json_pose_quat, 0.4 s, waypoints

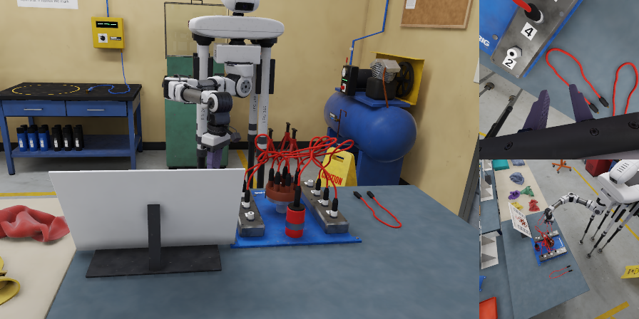R 788 -150 142, -5 -7 -100, 80 -60 0, 32. Base. Camera 2011 -248 605, -93 14 -33, 14 99 4
{"arm": {"position": [0.788, -0.150, 0.142], "rotation": [0.022, 0.894, 0.446, -0.041], "gripper": 0.032}, "base": [0.000, 0.000, 0.000]}

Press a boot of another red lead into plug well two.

{"arm": {"position": [0.766, -0.270, 0.112], "rotation": [0.148, 0.787, 0.561, -0.209]}}
